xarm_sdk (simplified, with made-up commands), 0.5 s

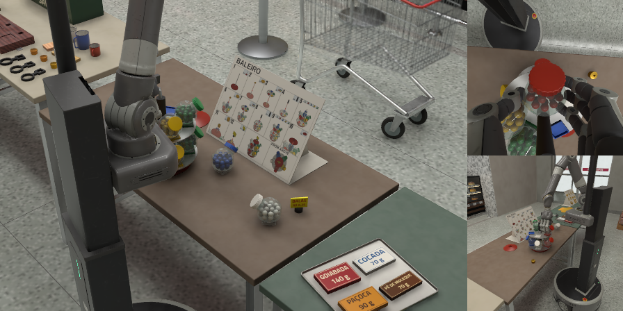R 212 340 226, -7 6 -100, -25 97 7, 71, tips 0 -49 176, 30 35 178, 0 46 178, -30 33 178. Base. Camera -460 -1587 1493, 38 72 -58, 88 -47 -1
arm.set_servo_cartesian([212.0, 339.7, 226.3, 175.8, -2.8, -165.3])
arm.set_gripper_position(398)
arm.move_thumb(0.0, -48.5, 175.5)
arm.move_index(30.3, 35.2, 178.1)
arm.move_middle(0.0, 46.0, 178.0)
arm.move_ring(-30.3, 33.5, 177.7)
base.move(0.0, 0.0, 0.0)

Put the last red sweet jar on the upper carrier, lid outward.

arm.set_servo_cartesian([212.1, 339.9, 226.1, 175.8, -2.9, -165.3])
arm.set_gripper_position(416)
arm.move_thumb(0.0, -50.8, 175.7)
arm.move_index(30.3, 37.6, 178.3)
arm.move_middle(0.0, 48.3, 178.2)
arm.move_ring(-30.3, 35.7, 177.8)
